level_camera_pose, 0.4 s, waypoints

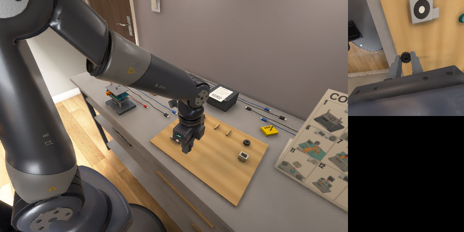R 46 442 334, 1 100 -1, 59 1 81, 23. Base. Camera 522, 0 67 74, 100 0 0
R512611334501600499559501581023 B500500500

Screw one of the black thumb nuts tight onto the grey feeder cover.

R485603360500600500558500582014
